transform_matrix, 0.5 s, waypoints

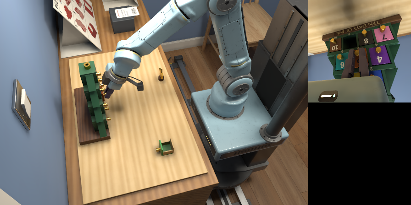R 556 -23 920, 46 0 -89, 4 100 1, 11. Camera 552 618 1678, -16 -59 -79, -97 25 0
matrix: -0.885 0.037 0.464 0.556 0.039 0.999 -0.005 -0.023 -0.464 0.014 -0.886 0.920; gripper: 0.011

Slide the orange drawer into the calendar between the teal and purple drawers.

matrix: -0.884 0.037 0.465 0.564 0.039 0.999 -0.005 -0.023 -0.465 0.014 -0.885 0.920; gripper: 0.000
